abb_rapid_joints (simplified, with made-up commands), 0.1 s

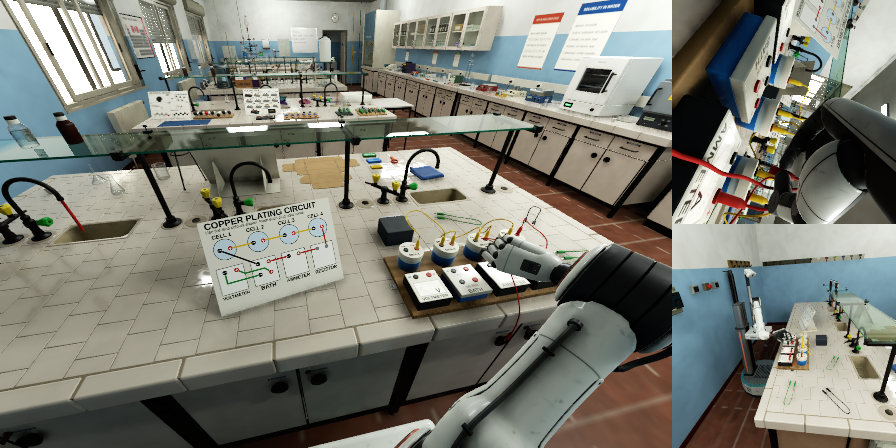R joints 68 38 90 54 96 129, 551 -510 1037, 89 -32 -32, 37 93 9, 0, tips 24 52 155, 26 78 157, 9 64 89, -14 61 80, -31 59 72. Torso joints 516. Base. Camera 27 138 1599, 80 -15 -58, -18 -98 0
MoveAbsJ [68.4,38.4,90.4,54.4,95.5,128.8], v10, fine, tool0;
g_MoveTo 0.0;
Set_thumb [24.3,51.9,154.9];
Set_index [26.0,77.9,157.2];
Set_middle [9.3,63.6,89.5];
Set_ring [-14.2,60.9,79.6];
Set_little [-30.9,59.3,72.2];
Set_torso [516.1];
Set_base [0.0,0.0,0.0];

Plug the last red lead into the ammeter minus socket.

MoveAbsJ [68.4,38.5,90.4,54.4,95.5,128.7], v10, fine, tool0;
Set_thumb [24.7,57.0,152.8];
Set_index [26.4,72.9,154.8];
Set_middle [9.3,63.6,89.7];
Set_ring [-14.4,61.5,79.4];
Set_little [-30.9,59.2,72.1];
Set_base [0.1,0.1,0.0];
